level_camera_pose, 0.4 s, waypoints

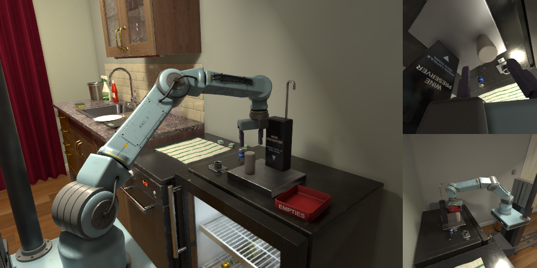R 201 322 974, 1 100 -1, -98 1 -21, 61. Base. Camera 474, -1 28 96, 100 4 0
R550580494501600499402501479061 B500500500

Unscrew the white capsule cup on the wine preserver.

R547590491501600499400501495054
